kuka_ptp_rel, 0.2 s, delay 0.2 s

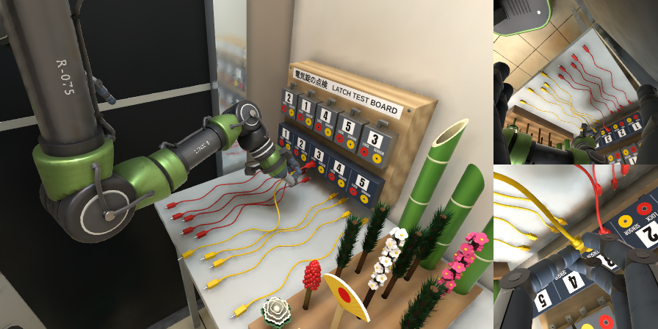R joints 43 -13 110 -36 -83 -29, 331 -570 920, 43 -61 -66, 89 17 42, 0, tips 0 -5 142, 12 14 147, -12 -3 142. L joints -60 -2 140 -25 -94 -144, 309 -91 1113, 8 -21 -97, 96 -26 14, 126, tips 0 75 145, 12 -74 147, -12 -74 147. Torso joints 727. Base. Camera -282 -404 1370, 83 -4 -56, -5 -100 0

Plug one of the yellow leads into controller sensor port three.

R: PTP_REL {A1 0.20, A2 1.07, A3 -1.94, A4 -0.05, A5 0.86, A6 0.33}
R: SET_thumb({thumb_x 0.0, thumb_y -4.7, thumb_z 3.1})
R: SET_index({index_x 0.0, index_y 3.5, index_z 2.0})
R: SET_middle({middle_x 0.0, middle_y 3.2, middle_z 2.2})
L: PTP_REL {A1 -0.01, A2 -0.07, A3 0.08, A4 -0.01, A5 0.01, A6 0.01}
